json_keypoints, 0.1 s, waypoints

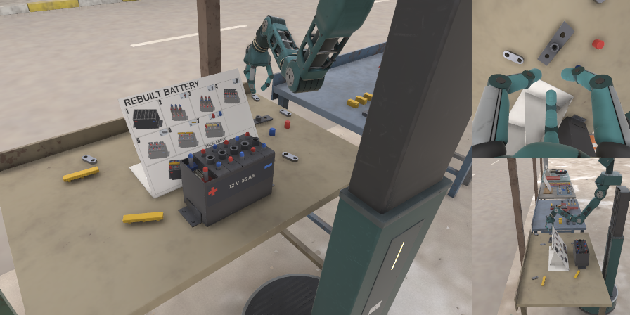R 565 -118 162, 1 0 -100, -99 -11 -1, 35, tips 0 -26 152, 23 13 153, -22 13 152. Base. Camera -393 582 664, 69 -44 -57, -54 -84 1
{"arm": {"points": [564.7, -118.5, 281.9, 592.9, -115.2, 162.1, 537.9, -121.2, 161.8], "thumb": [0.0, -25.6, 152.4], "index": [22.8, 13.2, 152.6], "middle": [-22.5, 13.0, 152.5]}, "base": [0.0, 0.0, 0.000]}

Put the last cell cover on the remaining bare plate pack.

{"arm": {"points": [573.1, -139.2, 220.6, 600.6, -139.4, 100.5, 544.9, -139.1, 100.7], "thumb": [0.0, -25.7, 151.4], "index": [22.6, 12.8, 151.8], "middle": [-22.3, 13.2, 152.5]}, "base": [0.1, 0.0, 0.001]}
